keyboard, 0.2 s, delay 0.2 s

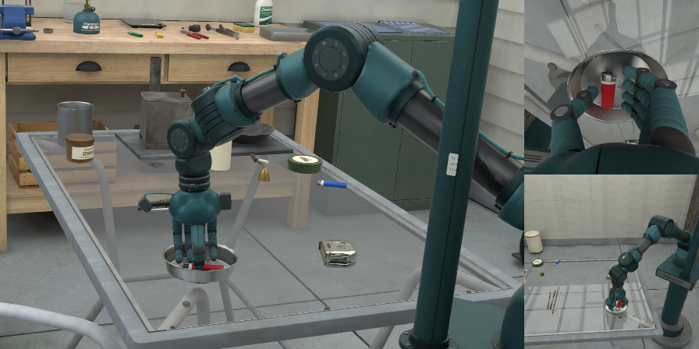R -76 664 1588, 9 100 1, -15 0 99, 38, tips 0 -31 144, 35 23 146, 12 25 147, -12 25 147, -35 25 147. Camera 703, 2 29 96, 100 -8 0

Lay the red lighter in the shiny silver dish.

> r6 x4
